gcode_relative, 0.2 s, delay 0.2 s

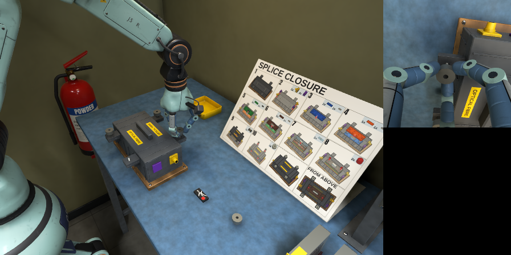R 438 -75 113, 0 0 -100, -92 39 0, 19, tips 0 -19 146, 15 8 146, -15 9 146. Base. Camera 121 -600 581, 46 66 -60, 81 -59 -2

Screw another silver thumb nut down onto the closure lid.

G91 G1 X-0.5 Y-0.2 Z1.9 A0.0 B0.0 C0.0 S4.5
